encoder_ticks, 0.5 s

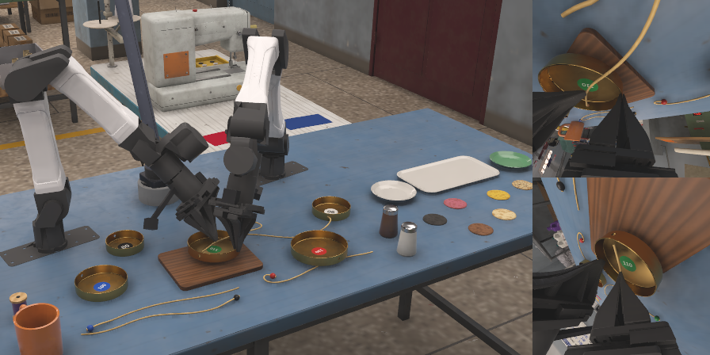R joints 61 -5 143 1 104 -62, 294 -41 40, 52 44 -73, -68 -30 -67, 0. L joints 46 21 101 31 83 -14, 348 -17 34, 22 -41 -88, 88 47 1, 2. Camera 1367 -749 782, -71 56 -43, 61 79 1
2744,1986,3677,2062,3234,1338,0,2576,2288,3198,2396,2993,1888,2

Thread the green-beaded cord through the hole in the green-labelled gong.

2745,1993,3677,2063,3244,1335,0,2576,2288,3198,2396,2993,1888,0
